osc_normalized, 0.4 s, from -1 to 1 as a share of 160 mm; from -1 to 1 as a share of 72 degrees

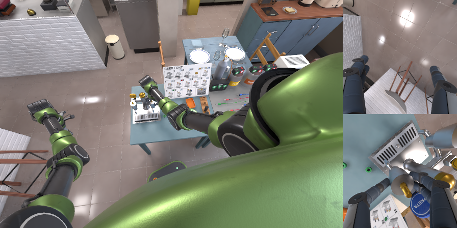R 635 -132 962, 23 17 -96, 76 59 28, 39, tips 0 -28 145, 12 28 146, -12 28 147. L 688 442 1044, 45 16 -88, -89 4 -45, 126, tips 0 75 145, 12 -74 147, -12 -74 147. Base. Head -27 63. Camera 93 -27 1816, 40 -20 -89, -45 -89 0

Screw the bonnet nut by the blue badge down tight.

[-0.003, 0.015, 0.000, 0.003, -0.001, -0.677, 0.63, 0.000, 0.000, 0.000, 0.000, 0.000, 0.000, 0.000, 0.000, 0.000, -0.001, 0.003, 0.000, 0.000, 0.000, 0.000, -1.00, 0.000, 0.000, 0.000, 0.000, 0.000, 0.000, 0.000, 0.000, 0.000, 0.000, -0.001, 0.001, 0.000, 0.000]
